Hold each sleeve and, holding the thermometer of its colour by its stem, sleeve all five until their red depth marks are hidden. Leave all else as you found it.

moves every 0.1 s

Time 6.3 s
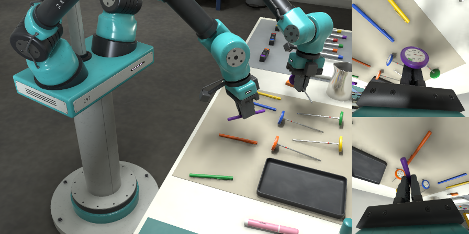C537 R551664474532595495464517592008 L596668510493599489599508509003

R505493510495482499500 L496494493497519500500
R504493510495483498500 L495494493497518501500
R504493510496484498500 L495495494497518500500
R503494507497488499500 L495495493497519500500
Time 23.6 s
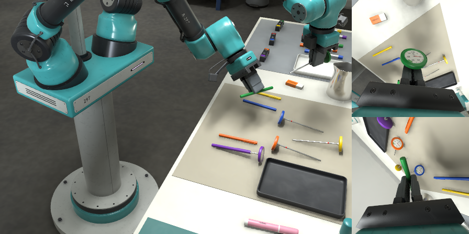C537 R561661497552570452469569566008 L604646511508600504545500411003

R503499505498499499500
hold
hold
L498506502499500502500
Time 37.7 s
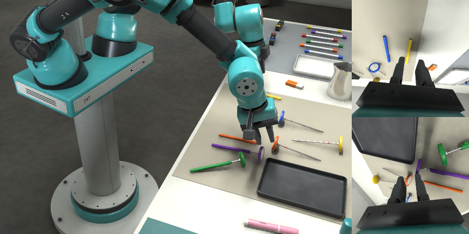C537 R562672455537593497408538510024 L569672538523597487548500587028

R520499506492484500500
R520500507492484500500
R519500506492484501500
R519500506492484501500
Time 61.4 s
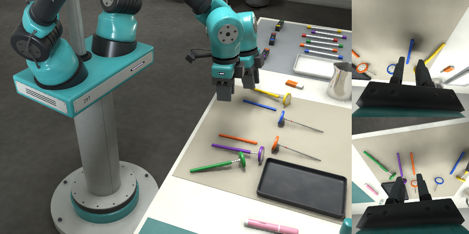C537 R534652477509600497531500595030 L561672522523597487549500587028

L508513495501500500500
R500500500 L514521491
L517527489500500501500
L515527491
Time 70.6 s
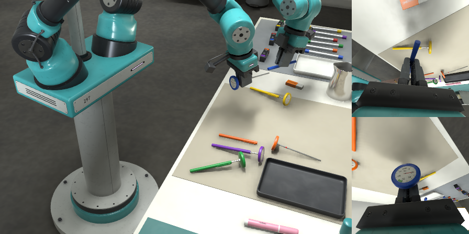C537 R554662510523597511456500590003 L586660535477597489544500410008

R500500501
R500501506
R498503512
R497505519
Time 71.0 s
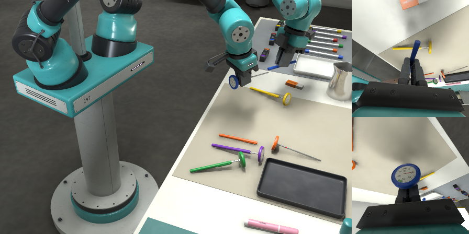C537 R553662512523597511456500590003 L586660535477597489544500410008

R497505523
R501504518
R504502509
R503500504
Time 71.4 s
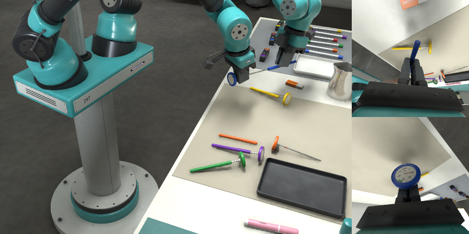C537 R553665520523597511456500590003 L586660535477597489544500410008

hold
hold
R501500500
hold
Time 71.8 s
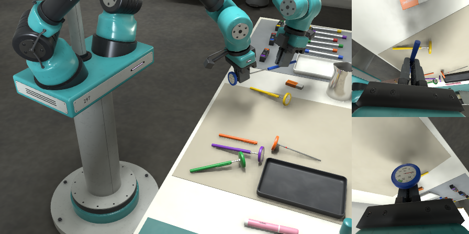C537 R554664520523597511456500590003 L586660535477597489544500410008

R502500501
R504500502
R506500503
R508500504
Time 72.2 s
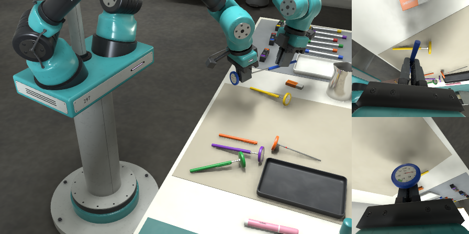C537 R555664521523597511456500590003 L587660536478597489545500410008

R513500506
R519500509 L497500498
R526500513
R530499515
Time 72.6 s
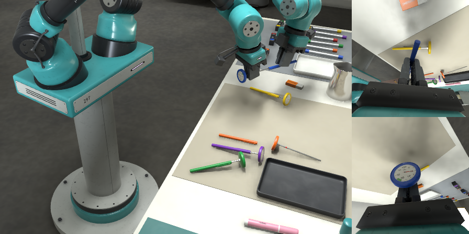C537 R564664525523597511455500590003 L586660535478597489544500410008

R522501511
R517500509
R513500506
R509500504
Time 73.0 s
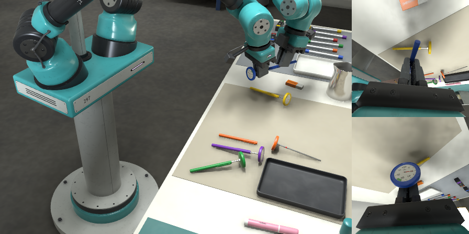C537 R570664529523597511455500590003 L586660535478597489544500410008

hold
hold
hold
R500500500500500500511
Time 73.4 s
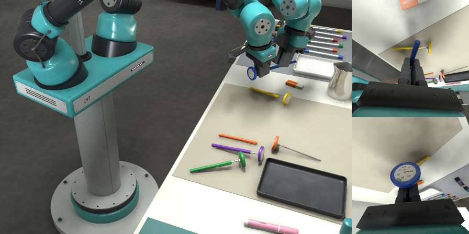C537 R571664529523597511455500590003 L586660535478597489544500410008

hold
hold
hold
R499499500501500498500
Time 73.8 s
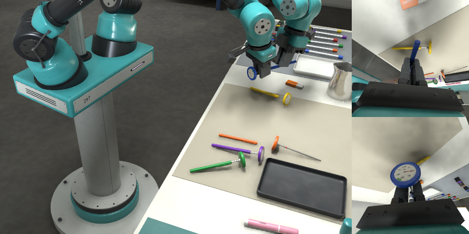C537 R571664529523597512455500589014 L586660535477597489544500410008

R498496499502500495500
R497492498504500492500
R496490498506500489500
R496491498506500489500
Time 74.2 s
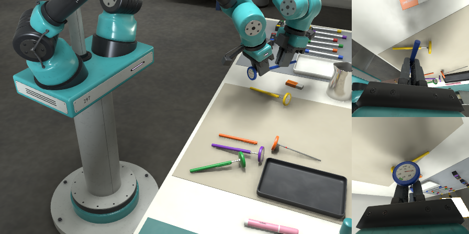C537 R569661528536591518455500590014 L586660535477597489544500410008

R497493498504500492500
R499496499502500496500
R500498500
hold
hold
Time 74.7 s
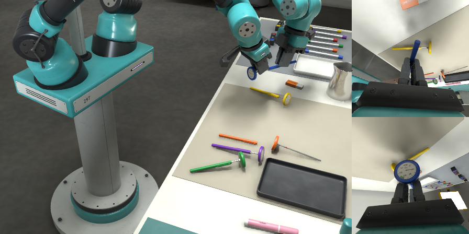C537 R569659528541589520456500590014 L586660535478597489544500410008

hold
R499499500501500499500
R497499500
hold
hold
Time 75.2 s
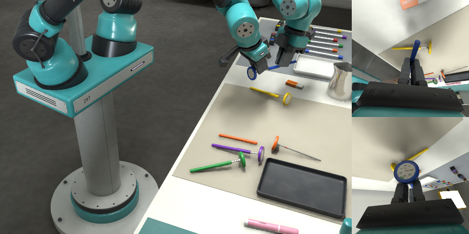C537 R568659528542588521455500590014 L586660535478597489544500410008

R500500500500500500486
hold
hold
hold
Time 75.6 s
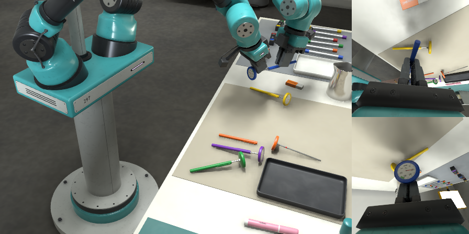C537 R568659528542588521455500590003 L586660535477597489544500410008

hold
R503500501
R507500503
R513500506
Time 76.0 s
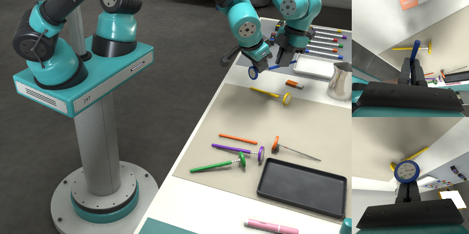C537 R570659529542588521455500590003 L586660535478597489544500410008

R516500508
R515500508
R513499506
R509500505
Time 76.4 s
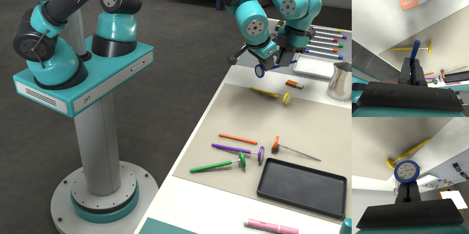C537 R576659532542589521455500590003 L586660535478597489544500410008

R506500503
R504499502
hold
hold
hold
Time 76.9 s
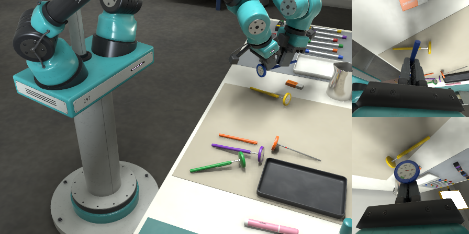C537 R577659532542589521456500590003 L587660536478597489544500410008

R500500500500500499510
R499500500500500499517
hold
R500500499
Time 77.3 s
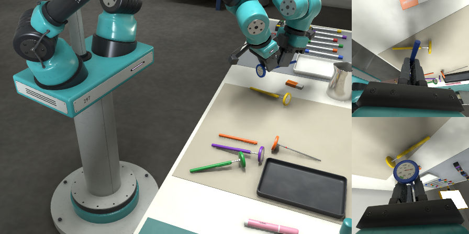C537 R576659532542588521455500590020 L586660535477597489544500410008

hold
R500499500500500500504
R500493500500502502500
R499486498501505503506 L500500500500499500500
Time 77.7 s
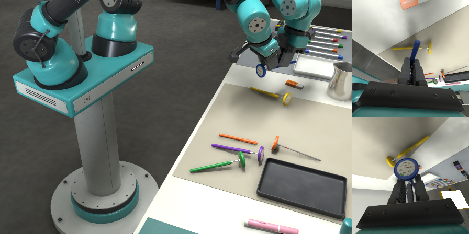C537 R577657532541589520458499591028 L586660535478597489545500411008

R494480491501510505500 L499501499500496500500
R487479482501513508500 L497502497501491499500
R479489470501514509500 L495503495501486498500
R472499458501515509500 L494504494502484498500
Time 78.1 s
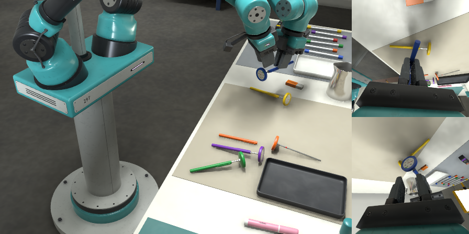C537 R569650521534593514477494597030 L585661534481597487558500419008

R470504454501515509500 L495504494502483498500
R469504454500515508500 L494504494501482498500
R469504453499516508500 L494504493500481498500
R469504454499516508500 L494503493500482498500
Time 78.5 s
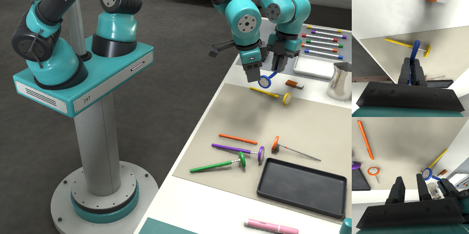C537 R556652501525597507501492600030 L582663531488598484579500438008

R469504454499515508500 L494504494500482498500
R469503454498515507500 L494504494500482498500
R469504454498516507500 L494504494500482499500
R471503456498516506500 L494504493499482499500
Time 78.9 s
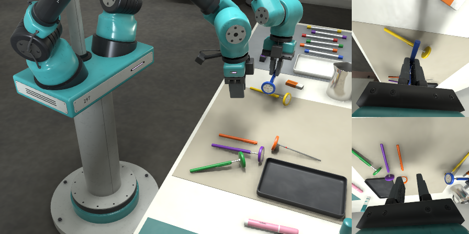C537 R542654481516599501525495597030 L580665528495598482592498462008

R475503462498513505500 L494504493499482498500
R480502470498510504500 L494504494499482498500
R486501480498507503500 L494504494498482499500
R492501488499504502500 L494504494498482499500
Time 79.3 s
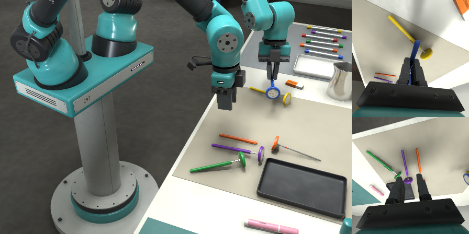C537 R534654469510599496539499592030 L577667525503598480599495489008

R496501494499502501500 L494503494498482499500
L494504494497482499500
R500500500500500500500 L494504494496482499500
L494504493496481499500
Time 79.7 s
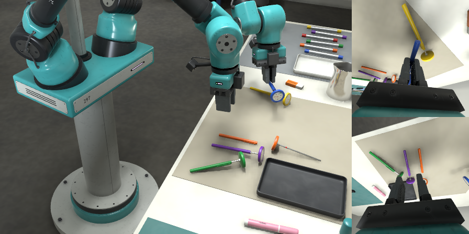C537 R534654468510599496540500592030 L574669523510597478598493517008

L494503493496482499500
L494504494496482500500
L494504494496482500500
L494505494495482500500
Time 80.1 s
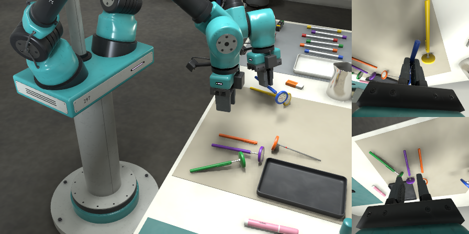C537 R534655468510599496540500592030 L572670520518596477590494544008

L494505494494482500500
L494508495495482500500
L495515495495484500500
L497523496495487500500
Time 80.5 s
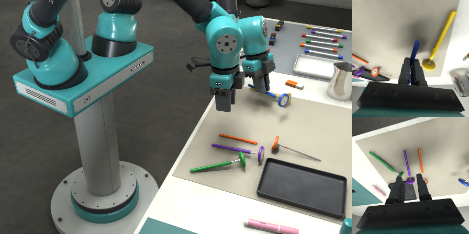C537 R534655468510599496540500592030 L570674518524594475577497563008

L498526498496491500500
L499525500498494500500
L500518500499497500500
L500513500499498501500
